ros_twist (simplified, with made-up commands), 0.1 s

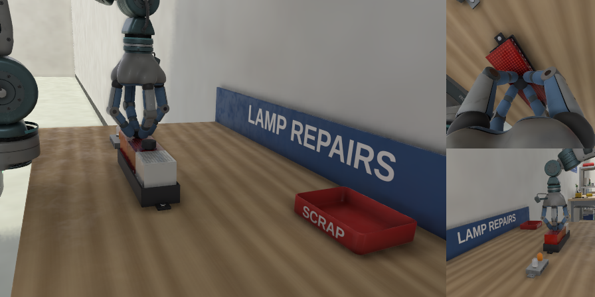R 461 -20 949, 0 0 -100, 24 -97 0, 22, tips 0 -20 157, 21 0 157, 0 21 157, -20 0 157. Base. Camera 340 -815 1130, 36 90 -27, 93 -36 5

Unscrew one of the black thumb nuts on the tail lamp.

twist: {linear: {x: -0.009, y: 0.001, z: 0.005}, angular: {x: -0.08, y: 0.03, z: 2.28}}
gripper: {position: 0.006}
thumb: {thumb_x: 0.000, thumb_y: 0.000, thumb_z: 0.000}
index: {index_x: 0.009, index_y: 0.000, index_z: 0.005}
middle: {middle_x: 0.000, middle_y: 0.012, middle_z: 0.006}
ring: {ring_x: 0.000, ring_y: 0.000, ring_z: 0.000}
cmd_vel: {linear: {x: 0.000, y: 0.000}, angular: {z: 0.00}}
